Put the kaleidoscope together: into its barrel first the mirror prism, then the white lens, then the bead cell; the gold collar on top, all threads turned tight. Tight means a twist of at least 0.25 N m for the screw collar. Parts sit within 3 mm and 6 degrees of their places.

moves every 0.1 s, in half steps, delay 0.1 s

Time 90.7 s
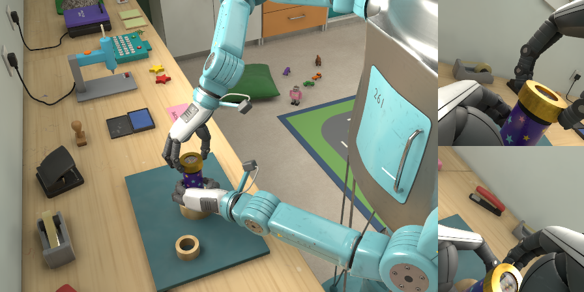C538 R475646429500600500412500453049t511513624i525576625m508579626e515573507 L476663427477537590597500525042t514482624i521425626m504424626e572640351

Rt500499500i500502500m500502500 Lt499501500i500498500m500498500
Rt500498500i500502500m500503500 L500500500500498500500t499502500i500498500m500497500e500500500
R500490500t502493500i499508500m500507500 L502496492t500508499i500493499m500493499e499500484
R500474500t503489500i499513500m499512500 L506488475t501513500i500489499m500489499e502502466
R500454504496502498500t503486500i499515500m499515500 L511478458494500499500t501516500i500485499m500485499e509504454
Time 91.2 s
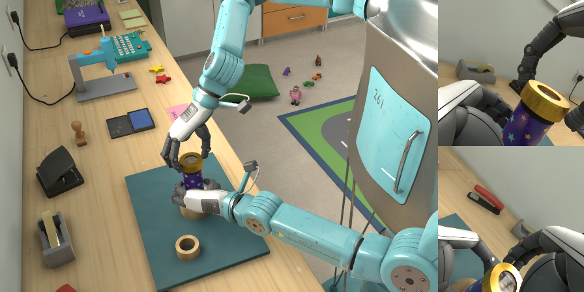C538 R475645429500600500411500454060t512509624i525583626m508585626e515572508 L476663425475538589596500527053t514487624i521419626m504418626e572641348

R500442512487506494500t502490500m499509500 L515468448486500497500t501513501i500487500m500488500e514502451
R501438528479508489500t502495500 L518456442480500494500e510498449
R503442546475508487500 L518442439477502493500m500497500e501494445
R504448559474510488500 L516432443474502493500t500501500e490488450
R503458564474510488500 L514432451474500493500e479484459
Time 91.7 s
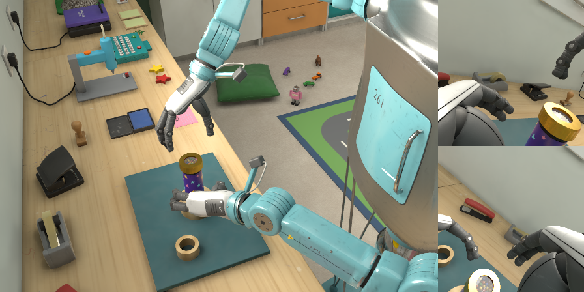C538 R476630435507598484409500459084t515497624i524595626m507596626e526567521 L480652410477552582596500527083t515502625i521404625m504404626e573640335

R502470560478508490500 L512440462480500494500
R502482548483506492500 L507454474485500495500
R500488531490504495500 L504472483491502496500
R500494514
L499498498
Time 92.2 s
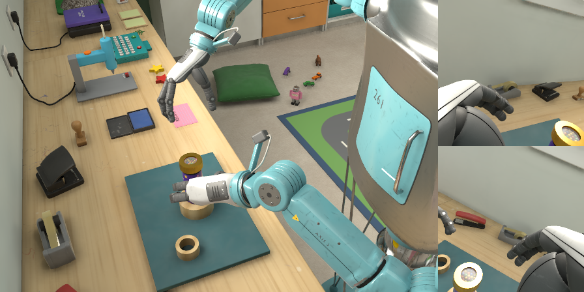C538 R477624447512594468406500465084t515497624i524595626m507596626e537568529 L483640403480564574596500527083t515502625i521404625m504404626e569637330

hold
hold
hold
hold
hold
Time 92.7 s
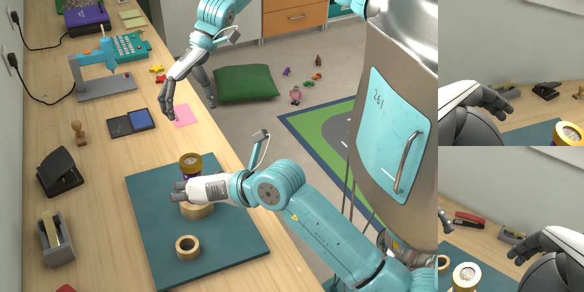C538 R477623447512594468406500465084t515497624i524595626m507596626e537568529 L482640402480564574597500526083t515502625i521404625m504404626e569637329

hold
hold
hold
hold
hold
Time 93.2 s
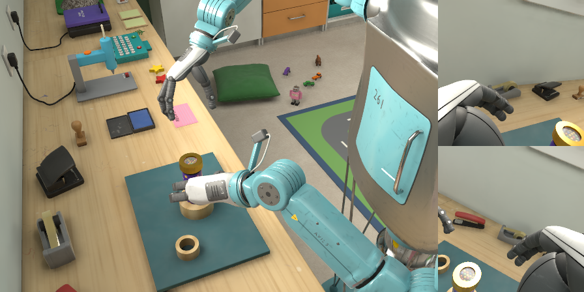C538 R477623447512594468406500465084t515497624i524595626m507596626e537568529 L482640402480564574597500526083t515502625i521404625m504404626e569637329

done
